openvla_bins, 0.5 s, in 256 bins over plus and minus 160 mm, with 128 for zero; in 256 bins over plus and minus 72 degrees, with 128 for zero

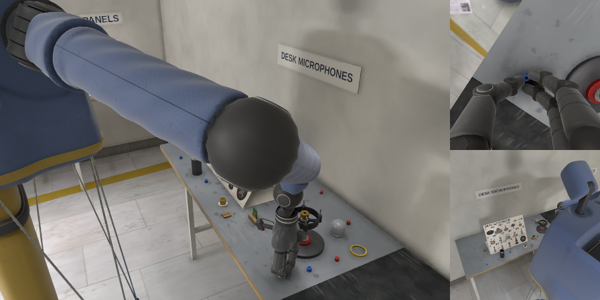R 168 346 1023, 2 89 45, 48 -41 78, 0, tips 0 -12 176, 15 15 178, -15 5 175. Base. Camera 797, -3 -89 -45

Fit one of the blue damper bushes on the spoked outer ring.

131 97 116 129 129 128 0 128 128 128 128 128 128 128 128 128 128 128 128
